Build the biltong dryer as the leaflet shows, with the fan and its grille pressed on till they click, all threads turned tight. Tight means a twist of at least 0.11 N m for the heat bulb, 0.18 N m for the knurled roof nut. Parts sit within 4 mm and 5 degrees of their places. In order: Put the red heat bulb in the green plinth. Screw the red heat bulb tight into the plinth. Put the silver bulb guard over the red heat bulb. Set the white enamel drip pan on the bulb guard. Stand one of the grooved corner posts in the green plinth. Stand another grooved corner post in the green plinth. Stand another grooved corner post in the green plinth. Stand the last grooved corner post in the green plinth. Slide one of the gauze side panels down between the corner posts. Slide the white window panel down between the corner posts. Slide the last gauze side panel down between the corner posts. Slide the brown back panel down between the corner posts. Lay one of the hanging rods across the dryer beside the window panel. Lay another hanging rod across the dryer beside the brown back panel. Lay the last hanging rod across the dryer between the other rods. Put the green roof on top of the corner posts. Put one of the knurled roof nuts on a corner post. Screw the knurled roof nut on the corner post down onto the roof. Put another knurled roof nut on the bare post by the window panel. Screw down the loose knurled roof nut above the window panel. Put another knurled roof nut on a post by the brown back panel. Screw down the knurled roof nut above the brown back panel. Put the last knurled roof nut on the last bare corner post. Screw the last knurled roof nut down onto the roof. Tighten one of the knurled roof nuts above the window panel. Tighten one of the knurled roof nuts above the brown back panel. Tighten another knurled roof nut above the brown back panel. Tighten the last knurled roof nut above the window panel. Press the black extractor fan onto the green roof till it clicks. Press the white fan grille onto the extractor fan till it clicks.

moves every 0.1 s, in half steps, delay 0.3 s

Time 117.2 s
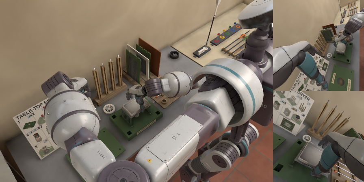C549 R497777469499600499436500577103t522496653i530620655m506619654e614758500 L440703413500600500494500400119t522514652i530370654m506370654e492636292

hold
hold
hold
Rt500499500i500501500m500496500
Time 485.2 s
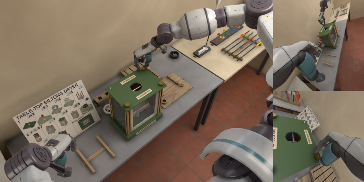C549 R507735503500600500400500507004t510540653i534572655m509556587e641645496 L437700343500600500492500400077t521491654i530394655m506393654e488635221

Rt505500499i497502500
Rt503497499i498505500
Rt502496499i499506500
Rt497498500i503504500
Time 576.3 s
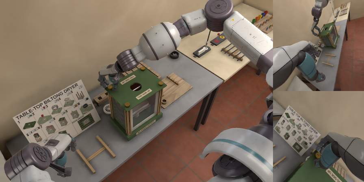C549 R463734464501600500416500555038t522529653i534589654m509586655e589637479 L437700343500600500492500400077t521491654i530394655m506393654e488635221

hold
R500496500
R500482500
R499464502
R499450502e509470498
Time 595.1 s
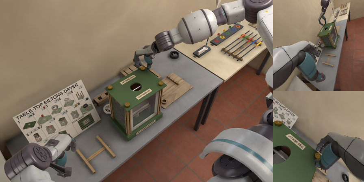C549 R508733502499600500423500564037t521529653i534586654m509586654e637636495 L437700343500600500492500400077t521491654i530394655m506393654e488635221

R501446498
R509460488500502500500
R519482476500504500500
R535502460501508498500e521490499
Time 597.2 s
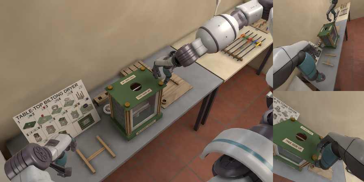C549 R533728472500600500436500577037t521529653i534586654m509586654e650632494 L437700343500600500492500400077t521491654i530394655m506393654e488635221

R502522501
R500514500
hold
hold
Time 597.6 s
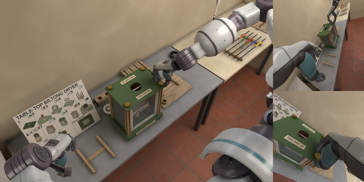C549 R533733471500600500435500576037t521529653i534586654m509586654e649635495 L437700343500600500492500400077t521491654i530394655m506393654e488635221

hold
hold
Rt501502500i500498500m501497500
Rt501504500i500496500m501496500
Rm500496500
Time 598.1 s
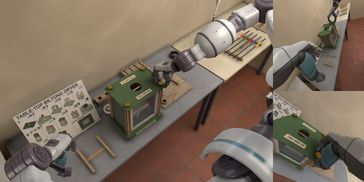C549 R533735471500600500435500576037t521529653i534586654m509586654e649637495 L437700343500600500492500400077t521491654i530394655m506393654e488635221

Ri500496500m500495500
Rt500502500i500496500m500495500
Rt500502500i500496500m500495500
Rt500503500i500496500m500495500
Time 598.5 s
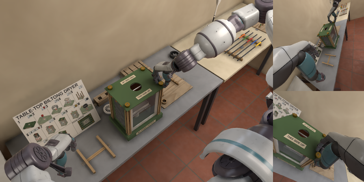C549 R533735471500600500435500576029t521533653i534582654m509582654e649637495 L437700343500600500492500400077t521491654i530394655m506393654e488635221

Ri500496500m500501500
Rt500503501i500499501m500501500
Rt500503501i500501500
Rt500504500
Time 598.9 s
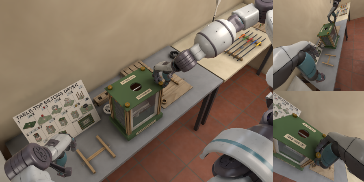C549 R533735472500600500435500576023t522535653i534578654m509577655e649637495 L437700343500600500492500400077t521491654i530394655m506393654e488635221

Rt500506500
Rt500506500
Rt500505499i499497499m500497499
R500500500t501515495i499491498m499492497
Rt502525491i498486496m499487495
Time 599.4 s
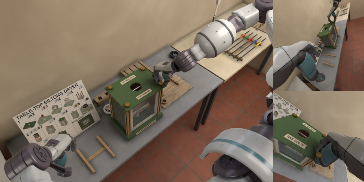C549 R533735471500600500435500576020t522539653i534579655m509579655e649637495 L437700343500600500492500400077t521491654i530394655m506393654e488635221

Rt503527489i498485495m499486494
R500502500t503528489i498485495m499486494
hold
R500504500
R500504500500506500500e490496499
R500504500500516500500
R500504500501526498500
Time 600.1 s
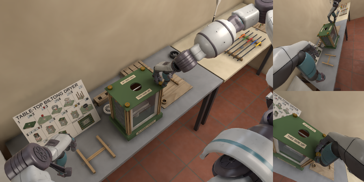C549 R533735471500600500435500576015t522542653i534577654m508577654e649637495 L437700343500600500492500400077t521491654i530394655m506393654e488635221

R498504499501530498500
R498504499501532498500
R499504502500530500500e464502497
R499504502502530501500
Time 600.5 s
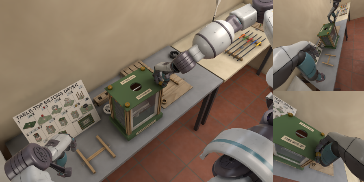C549 R533735471500600500445500583014t520542653i535576654m508577654e646636495 L437700343500600500492500400077t521491654i530394655m506393654e488635221

R499504502502530499500t508527490m500486494
R500504500501532498500
R499504502501532498500t511527490
R499504502500532500500e464504495
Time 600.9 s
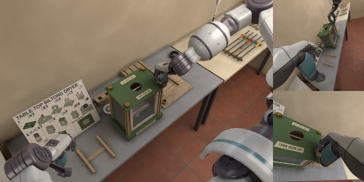C549 R533735471500600500463500593013t517542652i535575654m508577654e639637495 L437700342500600500492500400077t521491654i530394655m506393654e488635221

R499504502500532500500
R499504502500528500500t513528490i496488496m499485494
R500504500501520498500
R501502502501514498500
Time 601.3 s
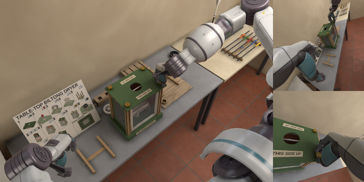C549 R533735471500600500483500599013t516542652i535575654m509577654e633638494 L437700343500600500492500400077t521491654i530394655m506393654e488635221

R501502502501512498500t515528490
R501504502500512500500
R502502501500512500500
R501502502500512500500t516528489i497487495
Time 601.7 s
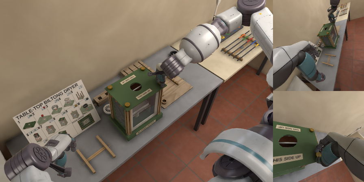C549 R532735471500600500495500600013t515542652i534575654m508577654e629639494 L437700343500600500492500400077t521491654i530394655m506393654e488635221

R499500502500498500500
hold
hold
hold
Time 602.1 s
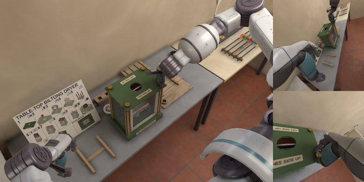C549 R532735471500600500501500600014t516542652i534575654m508577654e627640494 L437700343500600500492500400077t521491654i530394655m506393654e488635221

Rt516529489i496486495
Rt511519494i497491497m500491496
Rt503505499i499498499m500498499
Rt500499500i501500500m500501500
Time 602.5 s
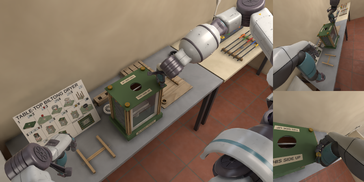C549 R532735471500600500497500600014t517542653i535575654m508577654e628640494 L437700343500600500492500400077t521491654i530394655m506393654e488635221

Ri500501500
Rt501500500i500501500m500501500
Rt501500500i500501500
Rt501497500i500504500m500504500
Rt503491500i499509500m500508500
Rt505488500i499510500m500509500
Rt505489500i499506500m500505500
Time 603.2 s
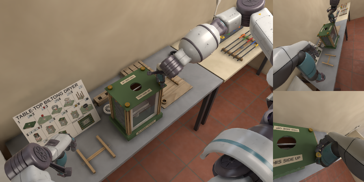C549 R532735471500600500498500600019t516539653i535578654m508579654e628640494 L437700343500600500492500400077t521491654i530394655m506393654e488635221

Rt505493500i500501500m501501500
Rt501500500i500499500
Rt499503500
R500496500
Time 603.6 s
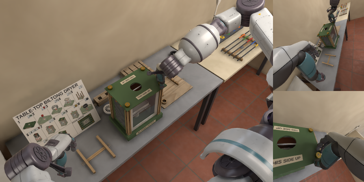C549 R532735471500600500498500600039t521528653i534587654m508587654e628640494 L437700343500600500492500400077t521491654i530394655m506393654e488635221

R500492500
R500490500t500501500
R500492500
hold
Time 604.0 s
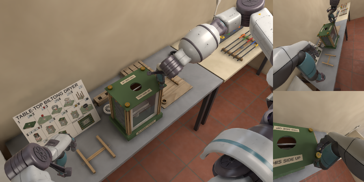C549 R532735471500600500498500600038t522529653i534586654m509587654e628640494 L437700343500600500492500400077t521491654i530394655m506393654e488635221

hold
hold
Rt500501500i500499500m500499500
Rt500504499i499499500m500498499
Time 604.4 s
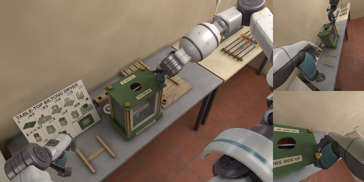C549 R532733471500600500498500600037t522529653i534586654m509587654e628639494 L437700343500600500492500400077t521491654i530394655m506393654e488635221

Rt500499500i500501500m499500500
Rt500501500i499500500m500499500
R500496500t501510498i499495499m500495499
R500484500t502521495i499490498m500490497
R500466500t500498501i501501501m500502501e507476498
R500444500m500505501e511464497
R501436498m500506502e514462495
R501444498t499495501
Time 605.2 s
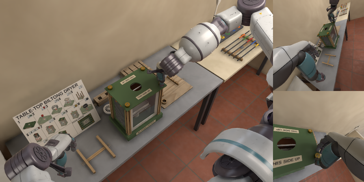C549 R532732471500600500498500600020t523540651i533581653m509581653e629638494 L437700343500600500492500400077t521491654i530394655m506393654e488635221

R500462500
R499482502
hold
hold
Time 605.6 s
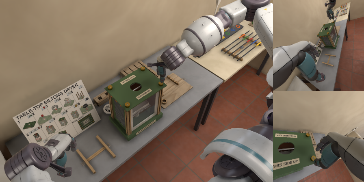C549 R532721471500600500498500600034t522531653i534585655m509585654e631632493 L437700343500600500492500400077t521491654i530394655m506393654e488635221

hold
hold
B504497500
B512491500
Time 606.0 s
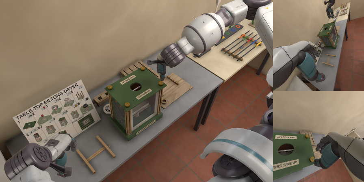C549 R532719471500600500498500600035t521531653i534585655m509585655e632631493 L437700343500600500492500400077t521491654i530394655m506393654e488635221

B523483501
R499506510 B533476501
B540470501
B545467501
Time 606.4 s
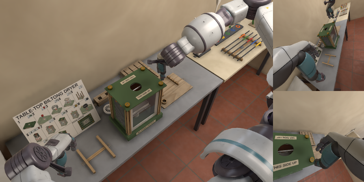C549 R532718472500600500498500600035t521531653i534585655m509585655e631631495 L437700343500600501492501400077t521491654i530394655m506393654e488635223

B546466501
B544468502
B538471501
B530477501
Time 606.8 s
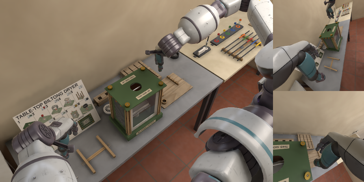C549 R530719492500600500498500600035t521531653i534585655m509585655e629631514 L436700363500600500492500400077t521491654i530394655m506393654e487635241

B520485500
B510493501
hold
hold
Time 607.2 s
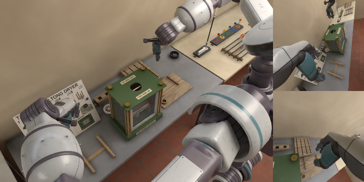C549 R528719512500600499498501600035t521531653i534585655m509585655e628631534 L434700383500600500493500400077t521491654i530394655m506393654e486635261

hold
hold
hold
hold
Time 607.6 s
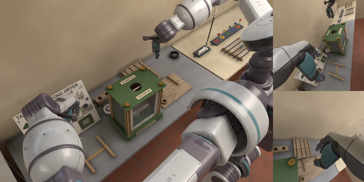C549 R528718514500600500497500600035t521531653i534585655m509585655e627631537 L434700385500600500493500400077t521491654i530394655m506393654e486635264

hold
hold
hold
hold
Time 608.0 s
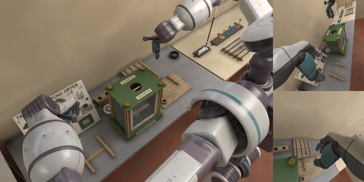C549 R528719515500600499497501600035t521531653i534585655m509585655e627631537 L434700386500600500493500400077t521491654i530394655m506393654e486635264

R505510514t500498500i500502500m500502500
R513520530t500495500i500505500m500505500
R524536552500498500500t500491500i500508500m500509500
R532548568500496500500t500489500i500510500m500510500e555526510
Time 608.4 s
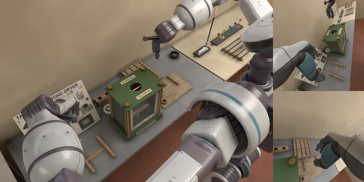C549 R528718514500600500497500600035t521531653i534585655m509585655e627631537 L434700385500600500493500400077t521491654i530394655m506393654e486635264

R542562585500496500500t500489500i500511500m500511500e567530511
R547570599499496502500t500489500i500511500m500511500e574534509
R551578604499496502500t500489500i500511500m500511500e574540509
R550576608502496501500t500488500i500511500m500511500e571538506
